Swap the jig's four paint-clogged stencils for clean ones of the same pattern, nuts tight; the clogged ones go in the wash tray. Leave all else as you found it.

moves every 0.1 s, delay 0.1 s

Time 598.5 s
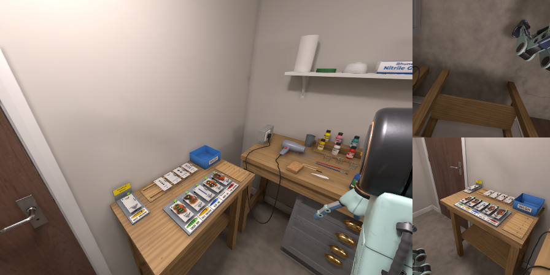C524 R617619335500600500413500450142t500418647i571541647m429541647e557520284 E470525

hold
B501499501
B502496502
B505492504
B508489506
B510485508
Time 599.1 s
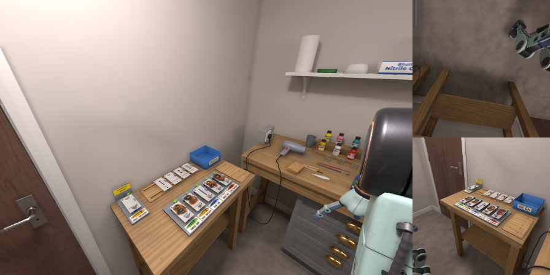C524 R617619336500600500413500450142t500418647i571541647m429541647e557520285 E470525

B512481510
B515478512
B517476513
B519473514
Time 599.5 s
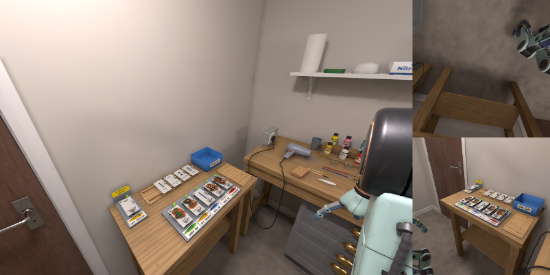C524 R617619336500600500413500450142t500418647i571541647m429541647e557520284 E470525

B520470516
B522468518
B523466519
B524465519
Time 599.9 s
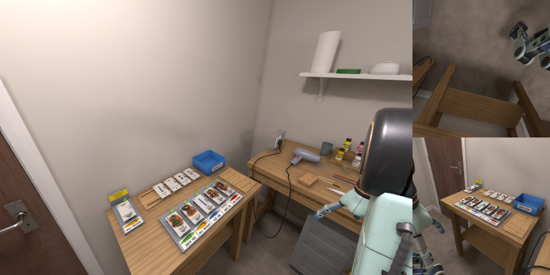C524 R617619336500600500413500450142t500418647i571541647m429541647e557520284 E470525

B525463520
B526462520
B526462520
B527462521
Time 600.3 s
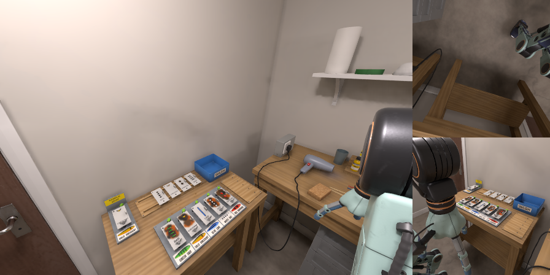C524 R617619335500600500413500450142t500418647i571541647m429541647e557520284 E470525

B527462521
B526463520
B525463520
B524465519
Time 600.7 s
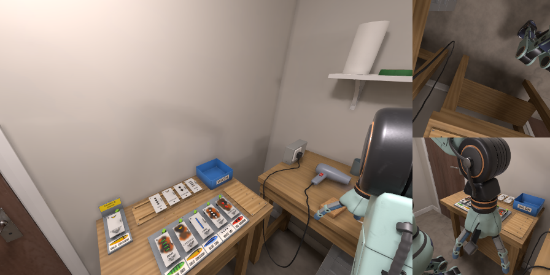C524 R617619335500600500413500450142t500418647i571541647m429541647e557520284 E470525

B523467518
B521469517
B519471516
B518474514
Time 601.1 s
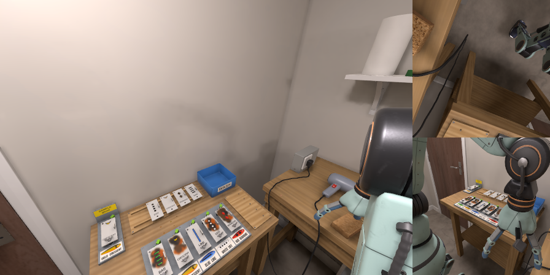C524 R617619335500600500413500450142t500418647i571541647m429541647e557520284 E470525

B516476513
B514480511
B511483509
B509487507
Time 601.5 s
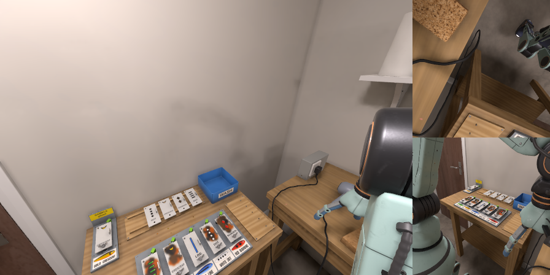C525 R617619335500600500413500450142t500418647i571541647m429541647e557520284 E470525

B507490505
B504494504
hold
hold
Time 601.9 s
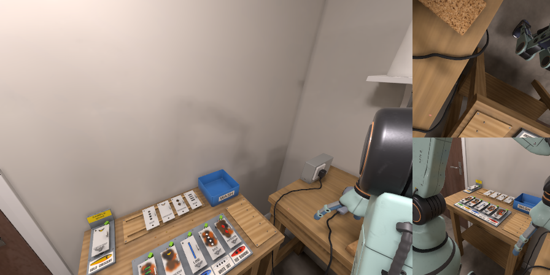C525 R617619335500600500413500450142t500418647i571541647m429541647e557520284 E470525

hold
hold
hold
hold
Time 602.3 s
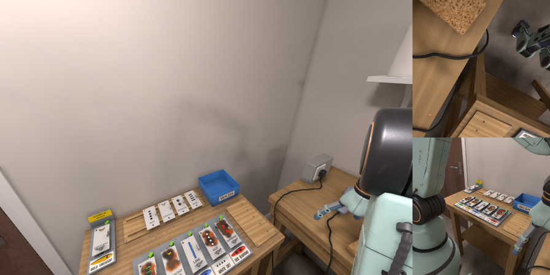C524 R617619335500600500413500450142t500418647i571541647m429541647e557520284 E470525

hold
E501502
E511519
E526547
E542575
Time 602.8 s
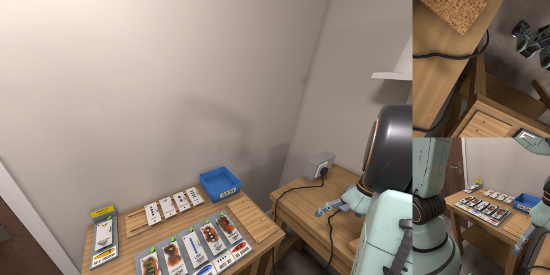C527 R619618333500600500412500452142t500418647i571541647m429541647e558519283 E471527

E549588
E544579
E529551
hold
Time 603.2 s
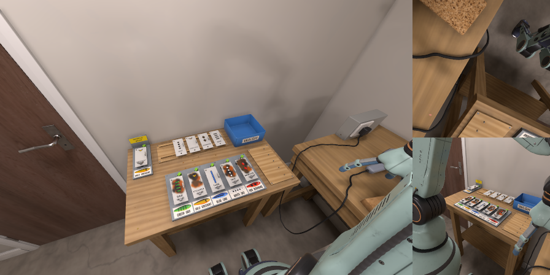C546 R636612312500600500405500469142t500418647i571541647m429541647e568513274 E482547

hold
hold
hold
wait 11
R492500503500502500500t500507500i494497500m506497500
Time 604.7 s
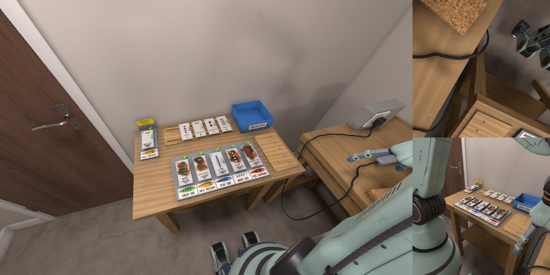C549 R639611308500600500404500473142t500418647i571541647m429541647e569512273 E484550

R482501507500504500500t500512500i490494500m510494500
R471502511500507500500t500511500i490494500m510494500
R464502514500511500500t500509499i491495499m509495499
R459502516500513500500t500506500i491495500m509495500
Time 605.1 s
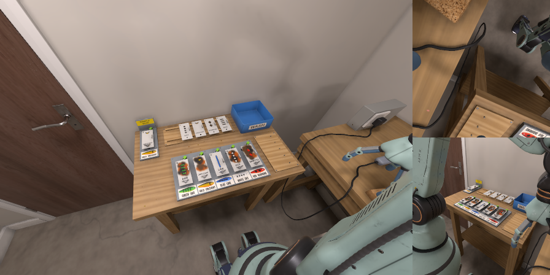C549 R632611311500600500402500478126t500429647i562536647m438536647e564511272 E484550

R458503516500514500500t500505500i490495500m510495500
R457503516500515501500t500506500i490494500m510494500
R457503516501515501500t500507500i490494500m510494500
R458502516501515501500t500508500i490494500m510494500
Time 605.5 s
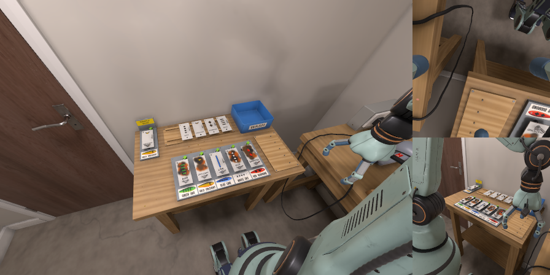C549 R613613318501600500400501500105t500436647i551530647m449530647e555509268 E484550

R458502516500515501500t500508500i490494500m510494500
R458503517500515501500t500508500i490494500m510494500
R458503517500515501500t500508500i490494500m510494500
R458503516500515501500t500508500i489494500m511494500
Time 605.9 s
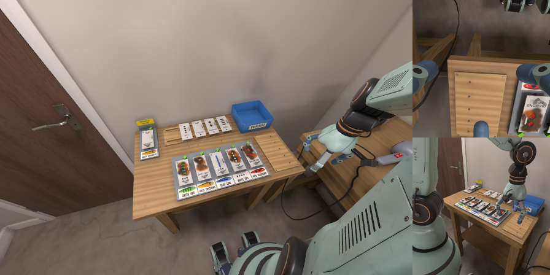C549 R595614325501600500403501522081t500446647i540523647m460523647e550508265 E484550

R457503516500516501500t500510500i489494500m511494500
R458504516501515501500t500512500i489494500m511494500
R457506517501515500500t500512500i489494500m511494500
R459508517500515500500t500512500i495497500m505497500
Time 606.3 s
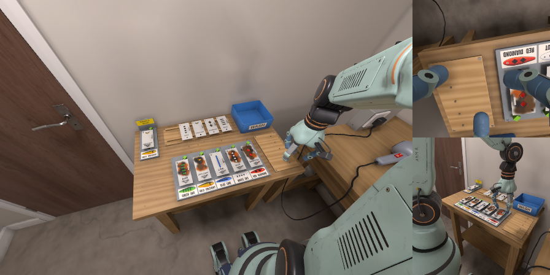C549 R576615332500600500410500544055t500457647i528516647m472516647e548508263 E484550

R461512516500515501500t500512500i495497500m505497500
R469518512501514501500t500513500
R480522508501512501500t500504499i493495498m507495498
R491520504500509501500t500513494i481489490m519489490
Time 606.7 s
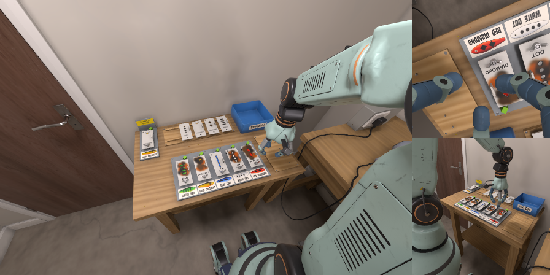C549 R560621338501600500422501562035t500472647i521512647m479512647e548509268 E484550

R498516501500506501500t500503500i501500500m499500500
R500509500t500502501i505503502m495503502
hold
hold
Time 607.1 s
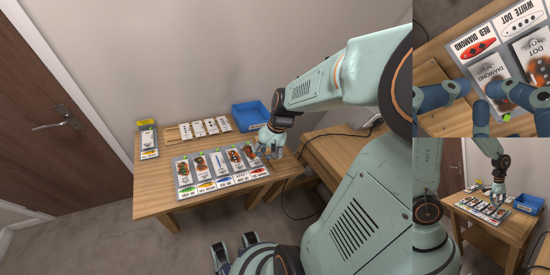C549 R557627339500600500428500570021t500479646i515508645m485508645e548510273 E484550

R500501500500506500500
R500502500500514500500
R500503500500527500500
R500504500500538500500
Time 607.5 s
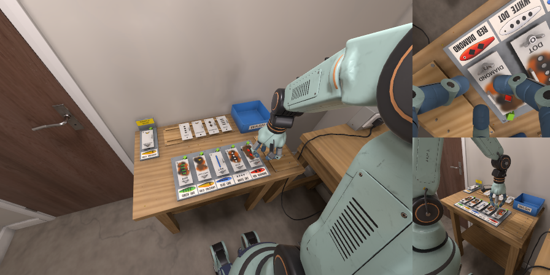C549 R557628339500600500436500577029t500478646i520511647m480511647e548510273 E484550

R500504500500545500500
R500505500500548500500
R500506500500550500500
R500507500500550500500
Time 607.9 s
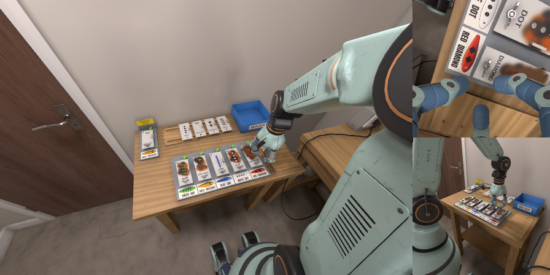C549 R557630339500600500495500600029t500478646i520511647m480511647e549510274 E484550

R500507500501550500500
R499507500501551500500
R499506499500551500500
R500506500500551500500
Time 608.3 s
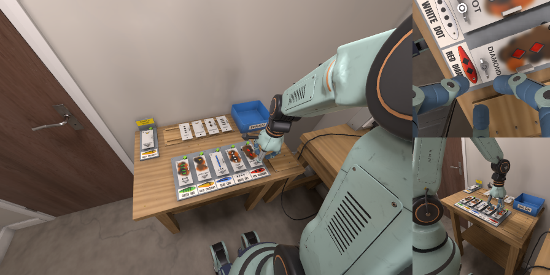C549 R557633339500600500564500577029t500478646i520511647m480511647e549511276 E484550

R500506500500550500500
R500505500500550500500
R500504500500550500500
R500503500500549500500
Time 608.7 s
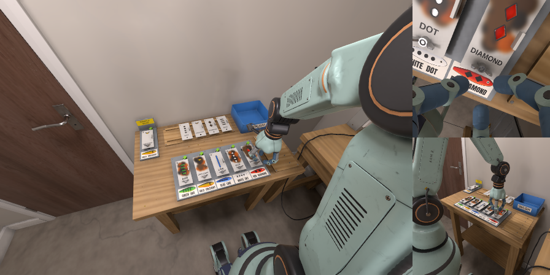C549 R557635339500600500599500511029t500478646i520511647m480511647e549512278 E484550

R500503500500547500500
R500503500500542500500
R500502500500531500500
R499501500500520500500
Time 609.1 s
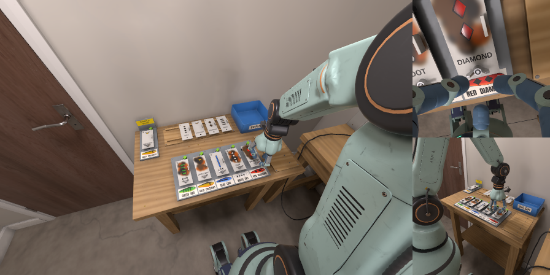C549 R557637339500600500583500445029t500478646i520511647m480511647e549512279 E484550

R499501500500510500500
R500500500
hold
hold
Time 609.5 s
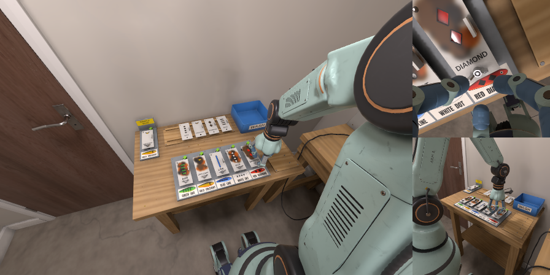C549 R557637339500600500572500430029t500478646i520511647m480511647e549512279 E484550

hold
R501502502
R501504503
R501505502
R500505501
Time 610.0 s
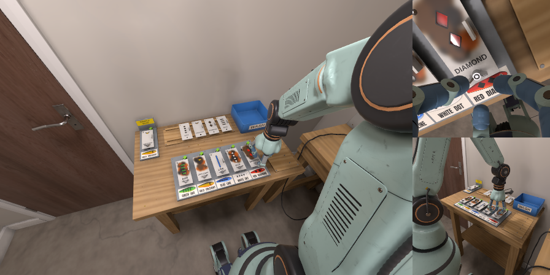C549 R557638340500600500572500430029t500478646i520511647m480511647e549513281 E484550

R500506500
R500506500
R500506500
R500505500
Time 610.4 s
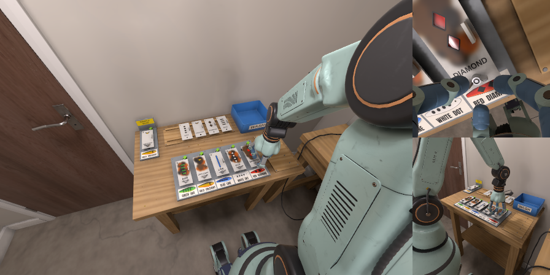C549 R557640340500600500572500430029t500478646i520511647m480511647e549513283 E484550

R500505500
R500506500
R500506500
R500506499
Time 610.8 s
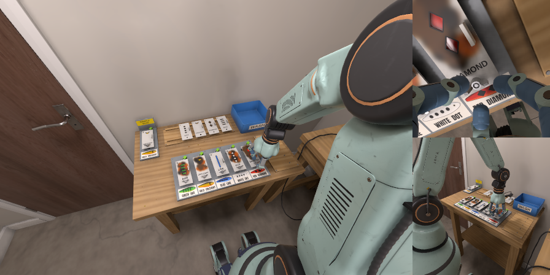C549 R557643340500600500572500430029t500478646i520511647m480511647e549514284 E484550

R500506499
R500506500
R500505500
R500505500
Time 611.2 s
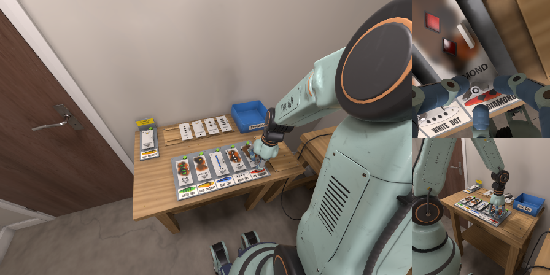C549 R557646340500600500572500430029t500478646i520511647m480511647e550515286 E484550

R500506500
R500500500
hold
hold
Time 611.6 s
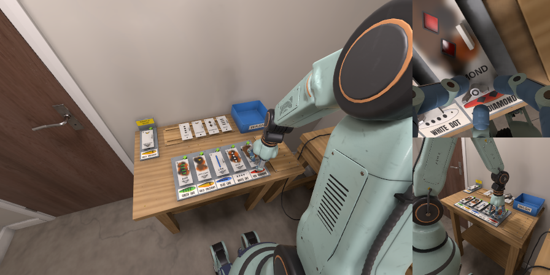C549 R557646340500600500572500430029t500478646i520511647m480511647e550515287 E484550

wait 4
R500499499
R500498498
R498499494
R496499490
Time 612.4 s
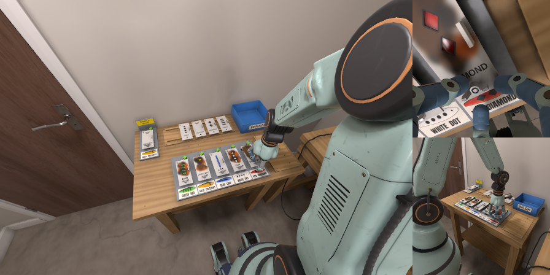C549 R557646339500600500572500430029t500478646i520511647m480511647e550515287 E484550

R498499488
R502500486
R507500488
R511500491
